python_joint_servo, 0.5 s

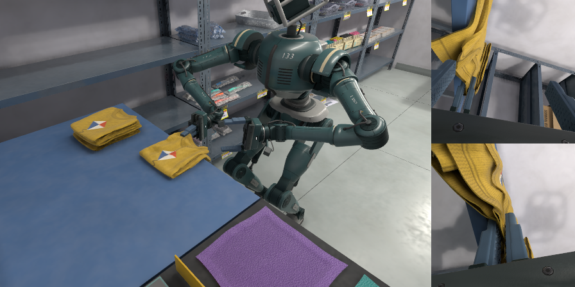R joints 74 35 -111 112 -32 -74 22, 548 -70 820, 98 22 -1, 0 2 100, 8. L joints 71 54 -107 128 -47 -54 29, 478 86 865, 86 -50 5, 0 10 99, 110. Torso joints 246. Base. Camera 1086 704 1416, -56 -62 -56, -74 67 0
right.servo_j([1.288, 0.603, -1.937, 1.959, -0.551, -1.283, 0.378])
right.gripper.move(0.008)
left.servo_j([1.245, 0.941, -1.870, 2.239, -0.818, -0.935, 0.509])
left.gripper.move(0.110)
torso.move(0.246)
base.move(0.000, 0.000, 0.000)

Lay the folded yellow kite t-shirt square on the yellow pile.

right.servo_j([1.290, 0.603, -1.937, 1.960, -0.550, -1.283, 0.377])
left.servo_j([1.132, 0.764, -1.853, 2.173, -0.705, -1.239, 0.362])
